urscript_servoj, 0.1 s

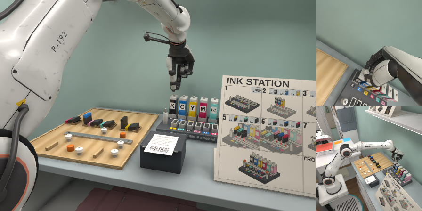R joints 11 36 65 -6 50 -26, 832 -103 171, -1 -1 -100, 100 -3 -1, 13, tips 21 48 176, 34 84 178, 9 79 177, -14 59 81, -31 59 73. Torso joints 472. Base. Camera -72 -251 347, 93 23 -28, 24 -97 2
servoj([0.1838, 0.6260, 1.1409, -0.1000, 0.8663, -0.4542])
rq_move(231)
set_thumb([0.021, 0.048, 0.176])
set_index([0.034, 0.084, 0.178])
set_middle([0.009, 0.079, 0.177])
set_ring([-0.014, 0.059, 0.081])
set_little([-0.031, 0.059, 0.073])
set_torso([0.472])
set_base([0.000, 0.000, 0.0000])

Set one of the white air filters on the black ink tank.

servoj([0.1839, 0.6253, 1.1468, -0.0993, 0.8534, -0.4491])
rq_move(255)
set_thumb([0.022, 0.054, 0.175])
set_index([0.033, 0.080, 0.176])
set_middle([0.009, 0.078, 0.177])
set_ring([-0.015, 0.060, 0.080])
set_little([-0.030, 0.058, 0.073])
set_base([0.000, 0.000, 0.0001])
